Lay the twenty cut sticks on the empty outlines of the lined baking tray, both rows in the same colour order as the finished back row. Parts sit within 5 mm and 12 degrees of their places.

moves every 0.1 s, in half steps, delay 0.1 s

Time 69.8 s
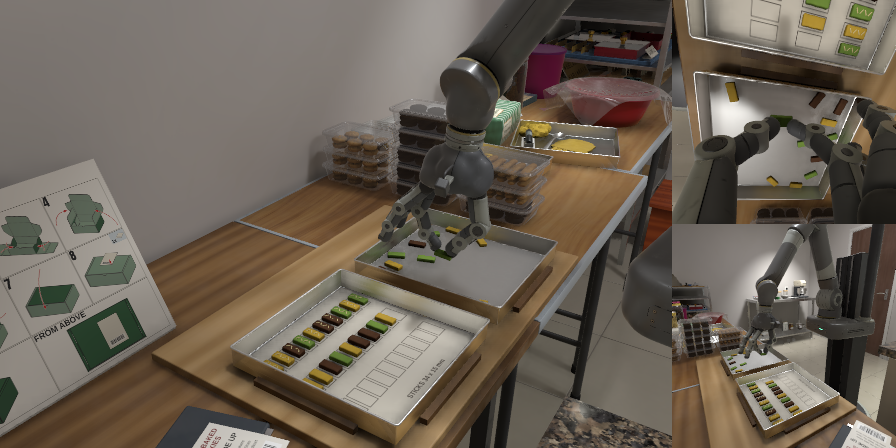C525 R540616490490599507413488548008t500483675i530594676m500514677r470595676e601471453

R412528428503514508500
R431542443502510505500
R460554467501506503500
R484556486
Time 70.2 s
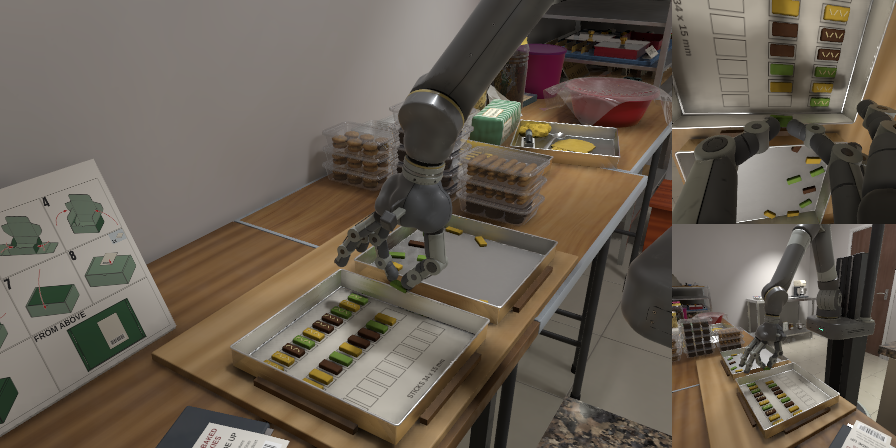C525 R522623476487599510419484556008t500483675i530594676m500514677r470595676e588476446

R497542497
R500526500
R502516501
R501512503
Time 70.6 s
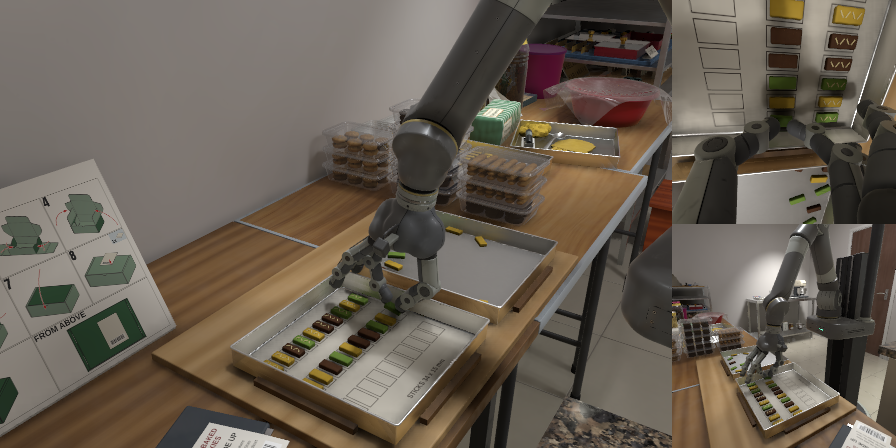C525 R521632475486599510419483557008t500483675i530594676m500514677r470595676e580480446

hold
hold
hold
R502504501498500499500t500503499i500503499m500496498r500501500
